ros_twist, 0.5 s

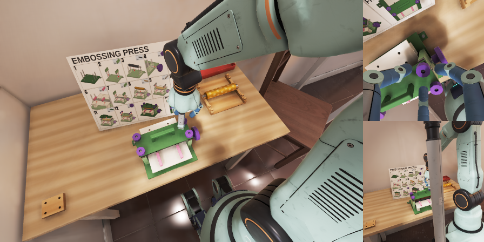R 313 66 152, 0 1 -100, -88 -47 0, 43, tips 0 -30 147, 25 15 147, -25 15 147. Base. Head -22 60. Camera 39 185 642, 46 -19 -87, -37 -93 0

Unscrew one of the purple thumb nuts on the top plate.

twist: {linear: {x: 0.002, y: 0.000, z: -0.042}, angular: {x: 0.00, y: 0.00, z: 0.00}}
gripper: {position: 0.008}
thumb: {thumb_x: 0.000, thumb_y: 0.029, thumb_z: -0.008}
index: {index_x: -0.032, index_y: -0.017, index_z: -0.011}
middle: {middle_x: 0.031, middle_y: -0.018, middle_z: -0.012}
cmd_vel: {linear: {x: 0.000, y: 0.000}, angular: {z: 0.000}}
head: {pan: 0.00, tilt: 0.00}
